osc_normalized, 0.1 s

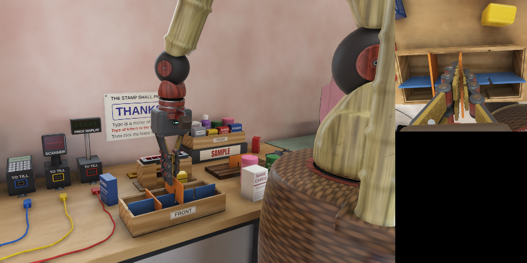R 444 91 901, 7 -3 -100, -32 -95 0, 3. Camera -69 573 1179, 64 -74 -22, -75 -66 1

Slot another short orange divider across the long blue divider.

[0.002, -0.005, -0.014, 0.000, 0.000, 0.000, 1.00]
